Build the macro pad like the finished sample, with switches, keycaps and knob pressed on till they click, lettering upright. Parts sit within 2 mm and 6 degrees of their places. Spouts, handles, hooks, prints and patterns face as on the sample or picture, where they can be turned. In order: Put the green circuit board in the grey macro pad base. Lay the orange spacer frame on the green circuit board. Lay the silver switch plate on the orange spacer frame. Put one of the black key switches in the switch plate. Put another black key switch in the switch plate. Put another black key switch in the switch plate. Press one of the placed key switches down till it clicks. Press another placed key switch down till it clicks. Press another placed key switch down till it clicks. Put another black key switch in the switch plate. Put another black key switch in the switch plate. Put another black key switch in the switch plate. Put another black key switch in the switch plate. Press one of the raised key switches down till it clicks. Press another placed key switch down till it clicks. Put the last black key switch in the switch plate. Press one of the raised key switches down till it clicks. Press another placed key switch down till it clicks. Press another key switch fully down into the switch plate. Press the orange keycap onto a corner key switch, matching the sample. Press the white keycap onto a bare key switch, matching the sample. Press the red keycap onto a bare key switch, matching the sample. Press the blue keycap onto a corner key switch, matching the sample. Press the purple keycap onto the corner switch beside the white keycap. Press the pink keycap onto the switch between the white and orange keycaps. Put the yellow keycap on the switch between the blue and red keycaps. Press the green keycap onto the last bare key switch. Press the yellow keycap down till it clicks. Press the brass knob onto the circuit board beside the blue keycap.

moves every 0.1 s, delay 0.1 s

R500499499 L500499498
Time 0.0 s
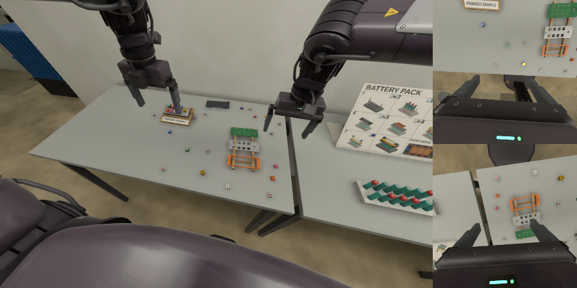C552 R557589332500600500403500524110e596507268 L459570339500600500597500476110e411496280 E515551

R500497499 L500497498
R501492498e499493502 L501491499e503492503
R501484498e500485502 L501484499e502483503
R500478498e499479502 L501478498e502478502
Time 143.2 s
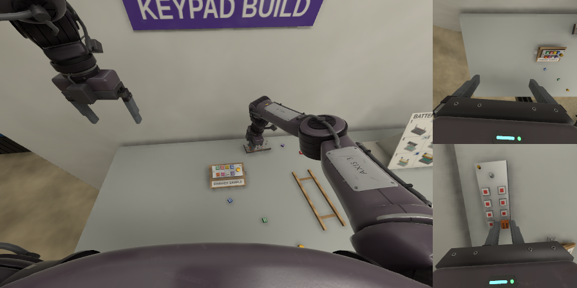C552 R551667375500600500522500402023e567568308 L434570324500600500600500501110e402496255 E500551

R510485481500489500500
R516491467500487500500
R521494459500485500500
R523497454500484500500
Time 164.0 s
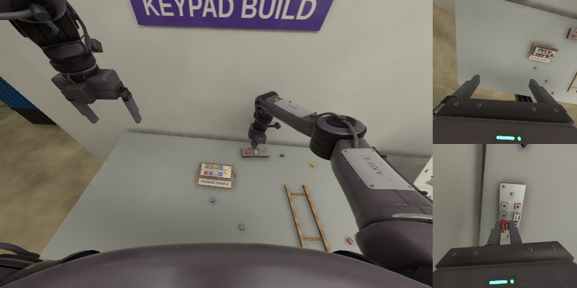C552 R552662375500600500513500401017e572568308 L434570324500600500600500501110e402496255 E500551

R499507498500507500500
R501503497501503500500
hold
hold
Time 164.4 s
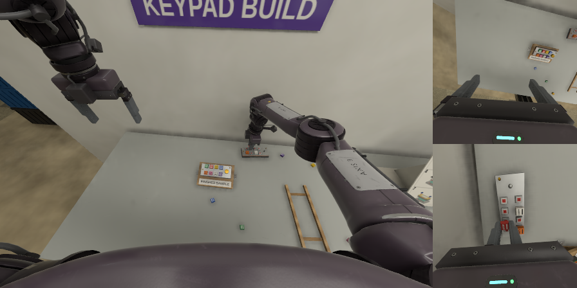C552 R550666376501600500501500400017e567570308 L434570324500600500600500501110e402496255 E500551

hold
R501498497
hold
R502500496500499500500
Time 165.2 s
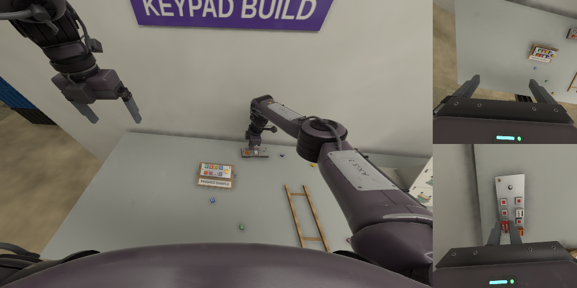C552 R550667375500600500502500400017e567570308 L434570324500600500600500501110e402496255 E500551

R501504496
R500505497500500501500
R501507497
R500510497
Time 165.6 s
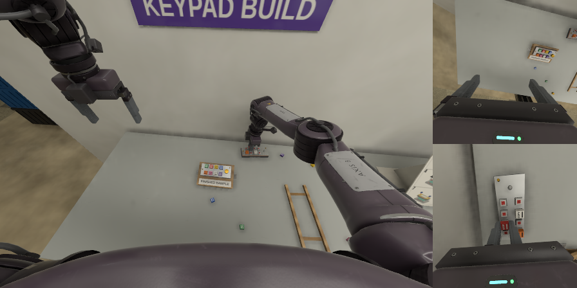C552 R550668376500600500502500400017e566572308 L434570325500600500600500501110e402496255 E500551

R500513497
Re493506499
R501510497
R501502497
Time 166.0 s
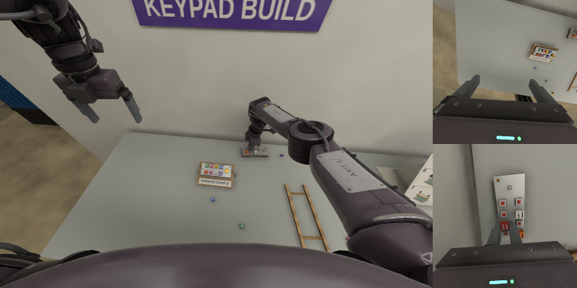C552 R551668377500600500502500400018e562572309 L434570325500600500600500501110e403496257 E500551

R501495497
R500494497
R500493497
hold
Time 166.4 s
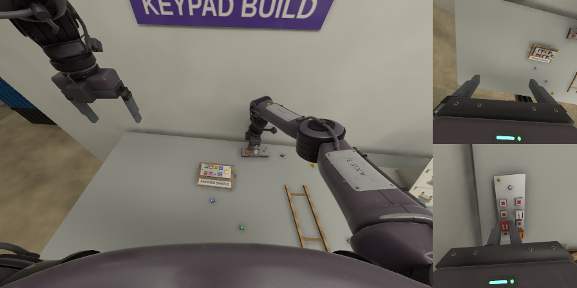C552 R550668375500600500502500400017e566570307 L433570324500600499600500501110e402496254 E500551

hold
hold
hold
R501498497
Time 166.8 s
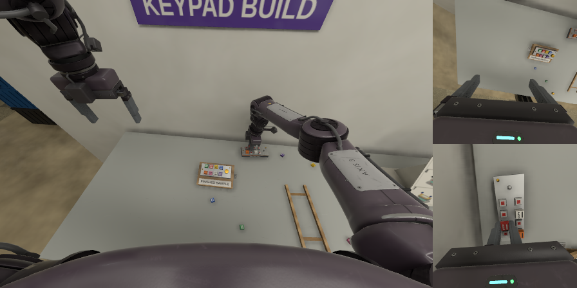C552 R550667375499600500502500400017e568570308 L434570324500600500600500501110e402496254 E500551

R501498496500500499510
R501498496500500499506
hold
hold
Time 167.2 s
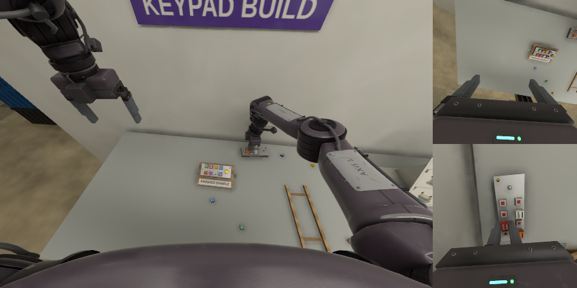C552 R550668375500600500502500400020e567570307 L434570324500600500600500501110e402496254 E500551

R501496496
R501490496500503500500
R500480495500507500507
R495470489500511500500
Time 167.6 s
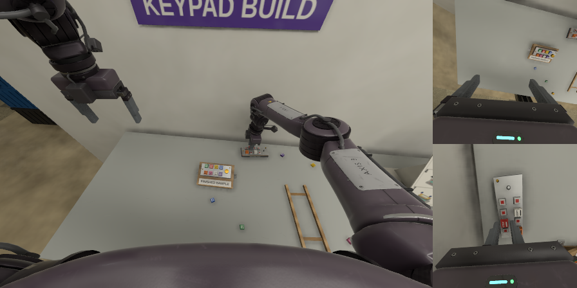C552 R550664375500600500498500400023e568569308 L434570324500600500600500501110e402496255 E500551

R488464481500513500500e526480498
R480472470500515500500e524478497
R473484461500515501500e520482496
R469493457499515501500e511486498
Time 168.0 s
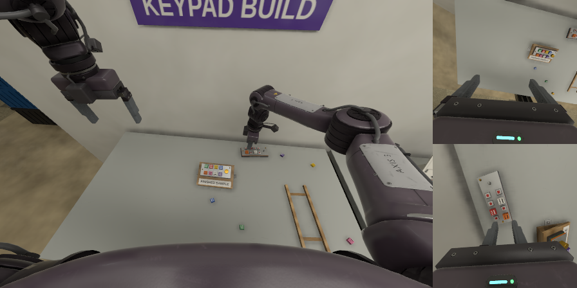C552 R543652366500600501478501403030e581561307 L434570324500600500600500501110e402496255 E500551

R469498457499516500500e503487500
R469500457499516500500e498488502
R469500457499515500500e496493501
R469500457500515501500e494502503
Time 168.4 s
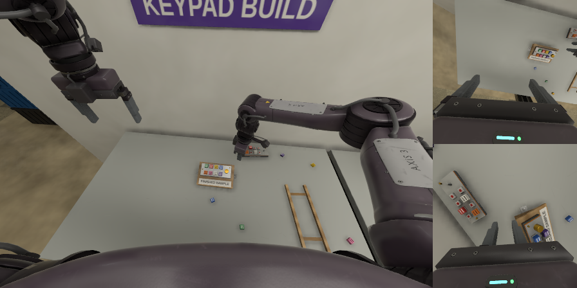C552 R530650347500600500455501411030e585554306 L434570324500600500600500501110e402496255 E500551

R469500457500516501500
R470499457500516500500e488505504
R470499457499515500500e482500506
R470500458499515500500e480495506
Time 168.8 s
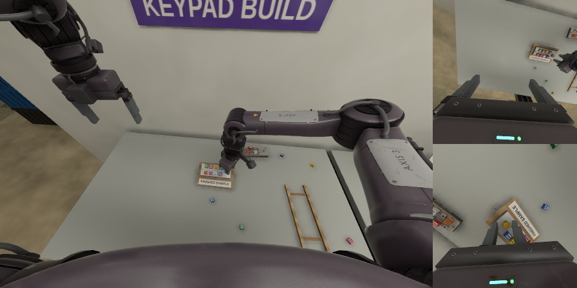C552 R516651328500600501436501423030e582556307 L434570325500600500600500501110e402496255 E500551

R469501458500516501500e475496507
R470505458500516501500e475506505
R473511461500515500500e473514504
R479525471500515500500
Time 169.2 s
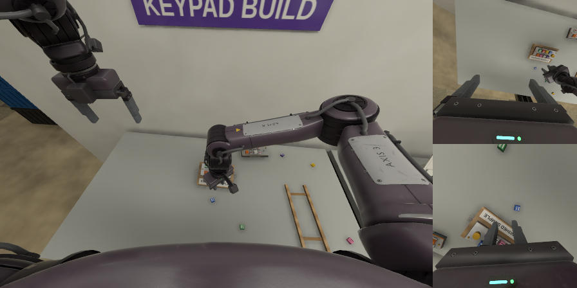C552 R503653310500600500419500441030e573556309 L434570325500600500600500501110e402496255 E500551

R487538481499515500500
R495538491499512501500
R500533497500508501500e498526495
R502525499501505500500
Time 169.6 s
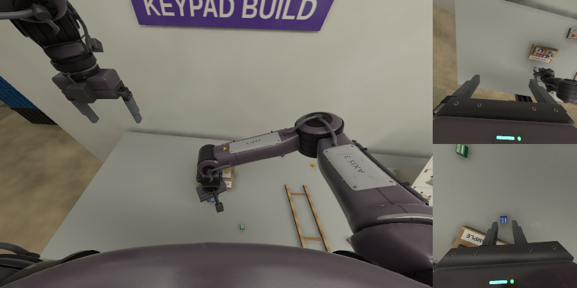C552 R498668303500600500409500458030e565566309 L434570325500600500600500501110e403496255 E500551

R502517499
R501508499
R500501499
hold
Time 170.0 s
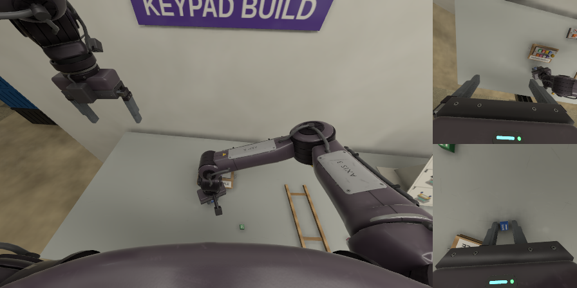C552 R498674303501600500408501461030e564572308 L434570325500600500600500501110e402496255 E500551

hold
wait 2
R502499499
R503500499
hold
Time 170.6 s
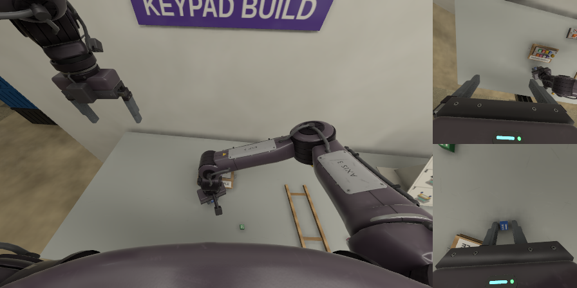C552 R498674303500600500408500460030e564572308 L434570325500600500600500501110e402496255 E500551

hold
hold
R501499499500500501470
hold
R501499499500500500500
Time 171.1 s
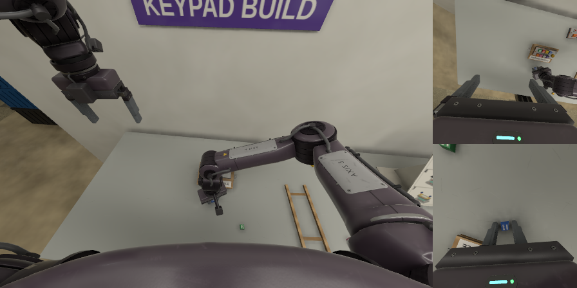C552 R498674303500600500408500460030e565572308 L434570325500600500600500501110e402496255 E500551

hold
hold
hold
R501495499500498500500
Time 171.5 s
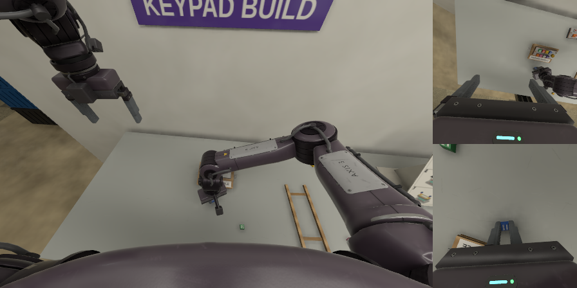C552 R498674303500600500408500460017e565572308 L434570325500600500600500501110e402496255 E500551

R501485499500496500500
R503473502500493500500
R507462506500489500500
R512458511500487500500
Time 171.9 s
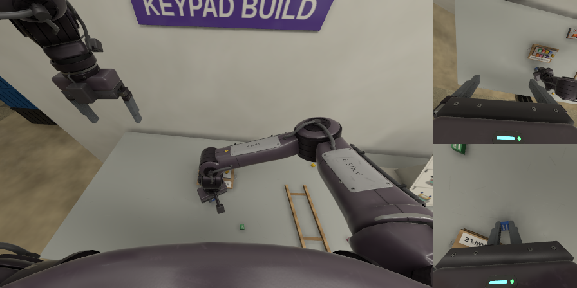C552 R499668304500600500411500455017e566569309 L434570325500600500600500501110e402496255 E500551

R521462520500486500500e521468501
R529472529500486500500e525472498
R534485534500486500500
R536495537500486500500
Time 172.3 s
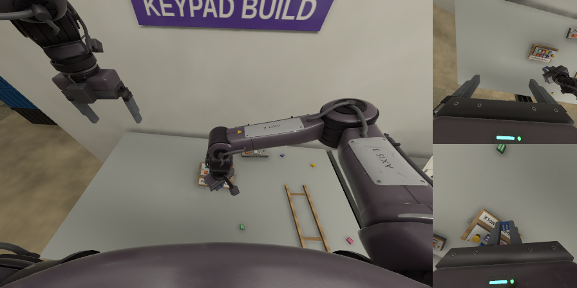C552 R507652313500600500422500437017e576556309 L434570325500600500600500501110e402496255 E500551

R536499538500487500500
R537500538500487500500
R537499538501486500500
R537499538501486500500e509490496
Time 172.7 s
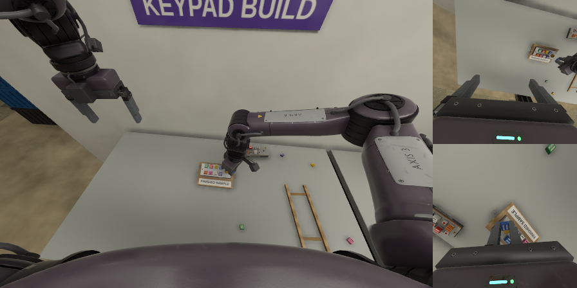C552 R522651330500600500437499422017e586552306 L434570325500600500600500501110e402496255 E500551

R536500537500486500500
R536499538500486500500
R536499537501486499500
R536499538501486499500
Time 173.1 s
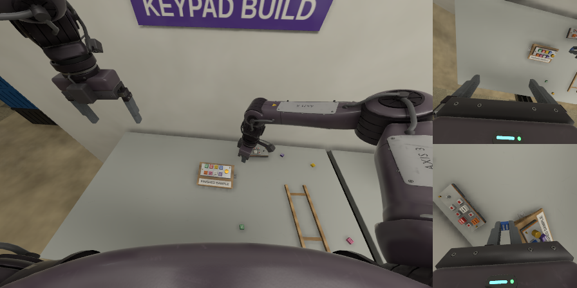C552 R538651348499600499455499411017e589549304 L434570325500600500600500501110e402496255 E500551

R536500538501486500500
R535503537501486500500
R534510534500486500500
R528517529500486500500
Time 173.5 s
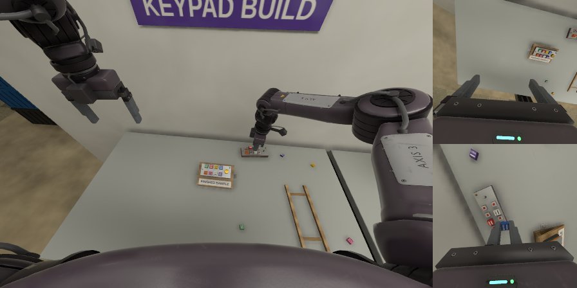C552 R554652365500600500475500403017e586549305 L434570324500600500600500501110e402496255 E500551

R519524520501486500500
R510525510501488499500e479528503
R504521502501491499500e485526501
R501514498501494500500
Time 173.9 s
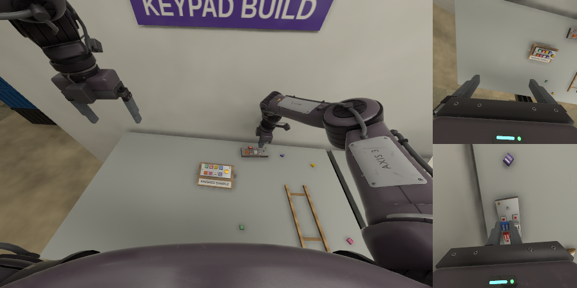C552 R563661375500600500496500400017e577558308 L434570324500600500600500501110e402496254 E500551

hold
R500501497500499500500
hold
hold
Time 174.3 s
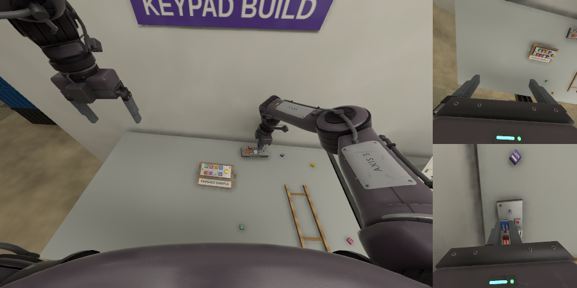C552 R563665376500600500501500400017e576562308 L434570324500600500600500501110e402496255 E500551

hold
hold
R500499496
hold
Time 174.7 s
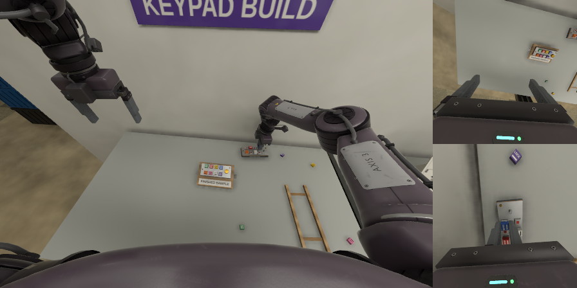C552 R563665375500600500502500400017e575562308 L434570324500600500600500501110e402496255 E500551

hold
hold
R500500499
R500502499
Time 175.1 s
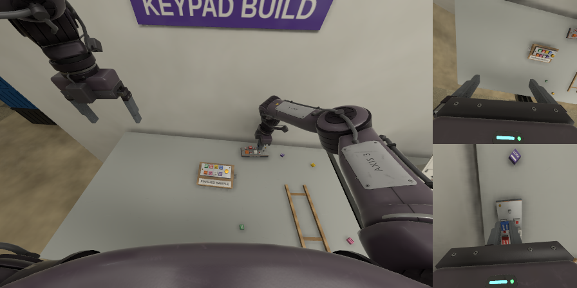C552 R563665375500600500501500400017e576561308 L434570324500600500600500501110e402496255 E500551

R500503499
R501503498
R501502498
R501503497
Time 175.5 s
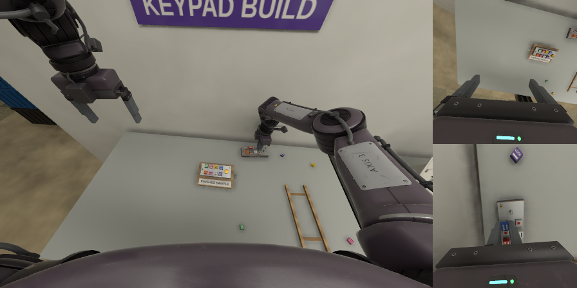C552 R563667375500600500501500400017e574563308 L434570324500600500600500501110e402496255 E500551

R500505498
R500508497
R500511497
R501514497
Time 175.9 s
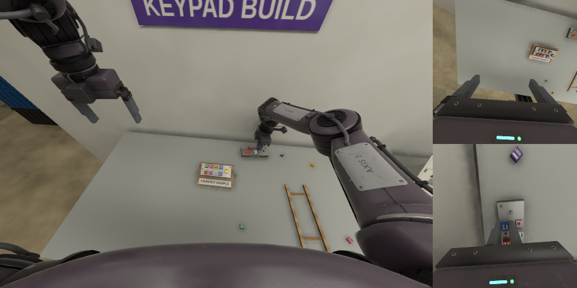C552 R563667377500600501501501400017e573564309 L434570325500600500600500501110e402496256 E500551

R501515497
R501512497
R501504497
R501496497
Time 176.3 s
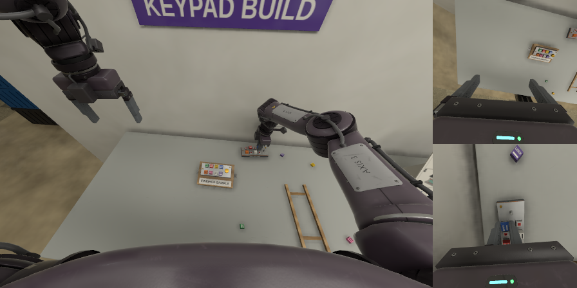C552 R563668377500600500501500400017e572565309 L434570325500600500600500501110e403496257 E500551

R501495497
hold
R500494497
hold
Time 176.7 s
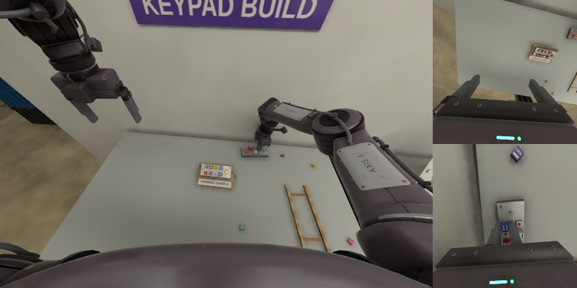C552 R563668375500600500502500400017e574563307 L433570324500600499600500501110e402496254 E500551

hold
hold
R500497498500500501510
R500497497500500501506
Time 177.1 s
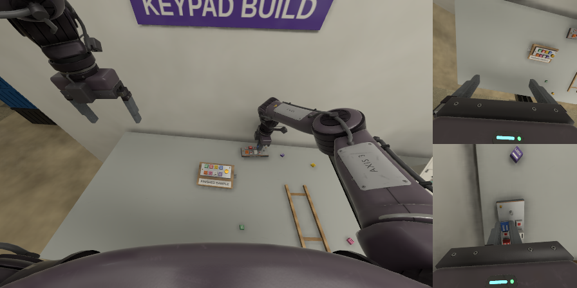C552 R563667375500600500501500400017e574563308 L434570324500600500600500501110e402496254 E500551

hold
hold
R501500497
hold
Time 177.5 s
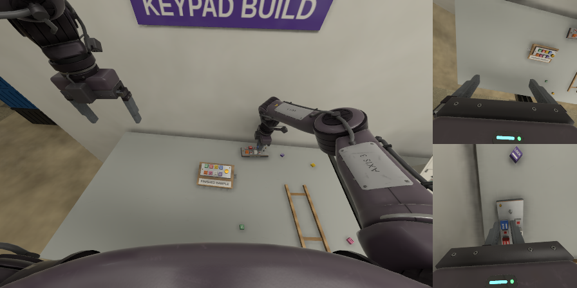C552 R563666376500600500501500400023e575563308 L434570324500600500600500501110e402496255 E500551

hold
R500498498
R500496497
R501494497
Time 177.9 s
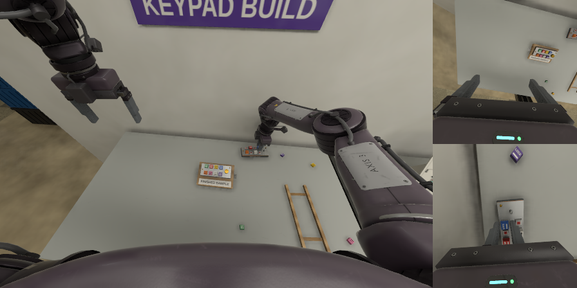C552 R563666375500600500502500400023e575563308 L434570324500600500600500501110e402496255 E500551

R501493497
R500492497
R501492498500501500500
R502492498500505500500
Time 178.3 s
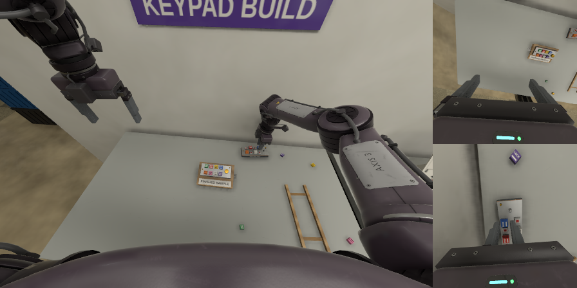C552 R563663375500600500501500400023e576561308 L434570324500600500600500501110e402496255 E500551

R504492497500509500507
R508494496500514500500
R512496494500517500500
R513498494500518500500
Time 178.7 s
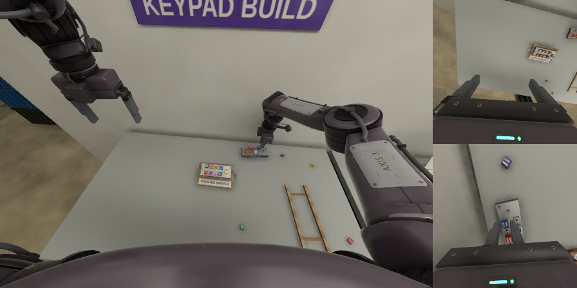C552 R565661375500600500484500401023e579560307 L434570324500600500600500501110e402496255 E500551

R513499494500518500500
R514499495500518500500
R514499495500518500500
R514499494500519500500
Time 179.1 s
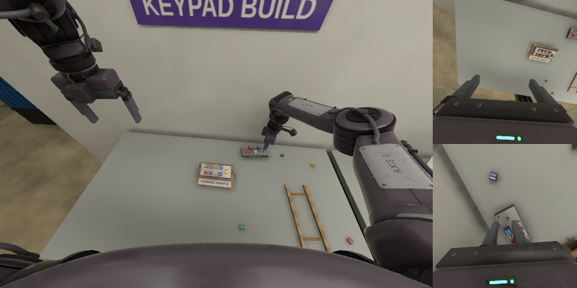C552 R571661374500600500458500409030e584560306 L434570324500600500600500501110e402496255 E500551

R513499494500518500500
R514499494500518500500
R514499494500518500500
R514499495500518500500
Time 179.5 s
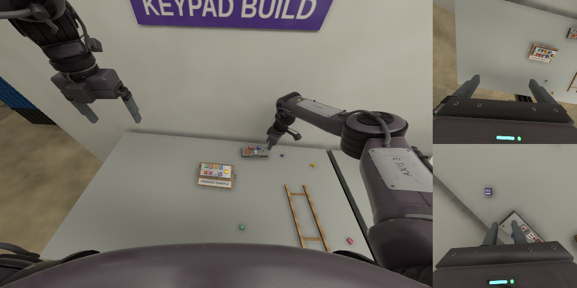C552 R577661372500600500434500425030e589562304 L434570324500600500600500501110e402496255 E500551

R513499495500518500500
R514500494500518500500e502501500
R513500494500518500500
R513499495500518500500
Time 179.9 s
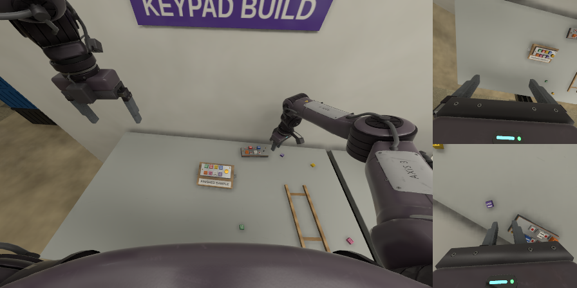C552 R584661370500600500415500447030e592563302 L434570324500600500600500501110e402496255 E500551

R513501495500518500500
R514501495500518500500
R513502494500518500500
R513503494500518500500
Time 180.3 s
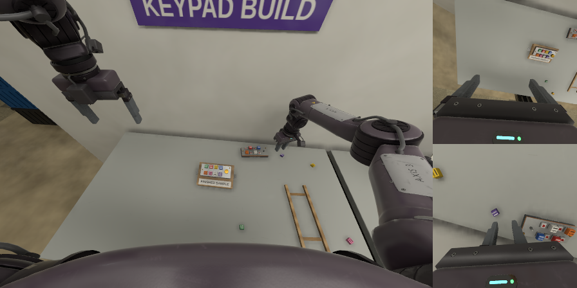C552 R590662369500600500404500472030e595564300 L433570324500600500600500501110e401496255 E500551

R512504495500518500500
R511505496500518500500
R508506496500518500500
R505507497500518500500
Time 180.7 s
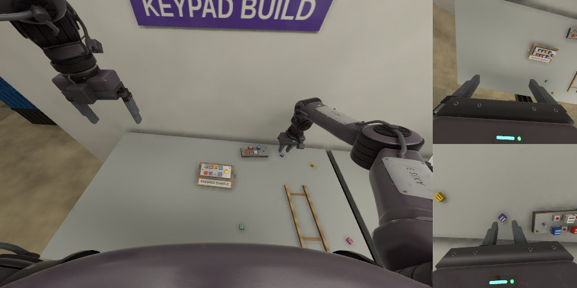C552 R595665368500600500400500500030e596566299 L433570324500600500600500501110e401496255 E500551

R503508497500518500500
R501508497501518500500
R500508498501518500500
R500507498500518500500
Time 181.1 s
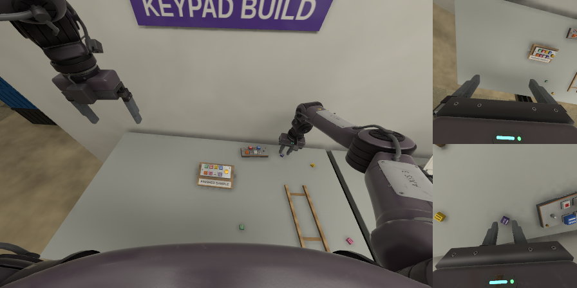C552 R596669367500600500404500528030e596570298 L433570324500600500600500501110e401496255 E500551

R499506498500518500500
R499506498500518500500
R499505498500518500500
R499505497500518500500
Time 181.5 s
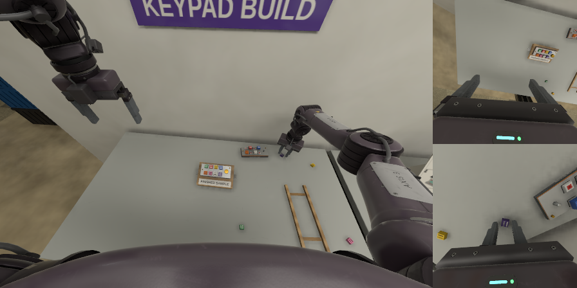C552 R596672368500600500416500554030e593573299 L433570324500600500600500501110e401496255 E500551

R499504497500517500500
R500503497500513500500
R500502497500509500500
R499502497
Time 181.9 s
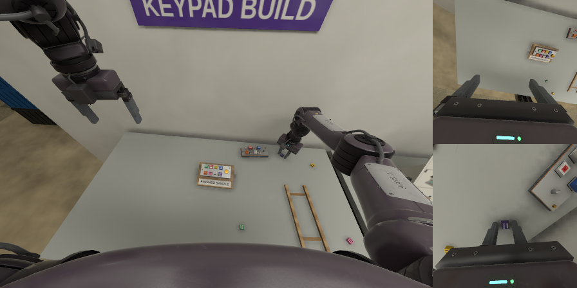C552 R596674367500600500431500572030e591575299 L433570324500600500600500501110e401496255 E500551

hold
hold
R500498498
hold
